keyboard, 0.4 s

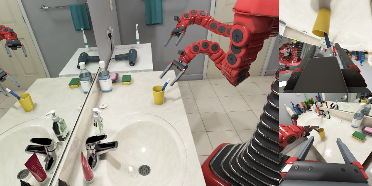R 169 455 1213, -52 43 -74, -70 29 66, 80. L 109 567 953, -70 55 -46, 67 27 -70, 68. Camera 1543, -5 56 83, 100 8 0

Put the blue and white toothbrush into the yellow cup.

L> d24 r26 w16
